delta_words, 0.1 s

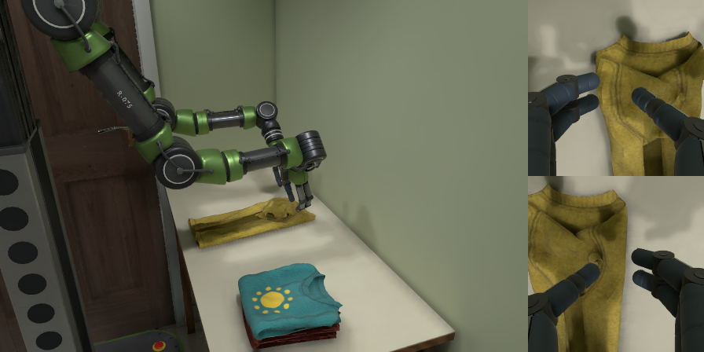R 86 563 1104, 7 97 22, 53 15 -83, 30, tips 0 -24 146, 12 23 147, -12 23 147. L 58 568 1246, 19 98 -7, 22 -11 -97, 30, tips 0 24 145, 12 -24 146, -12 -24 146. Base. Camera 649, -1 40 92, 100 2 0

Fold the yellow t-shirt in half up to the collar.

R right 20 down 11 away 21 tipnear 2 ccw 1 tipright 2 close 1t500499500i500500500m500501500 L right 3 down 7 away 6 tipaway 1 cw 1 close 3t500497499i500501500m500501500
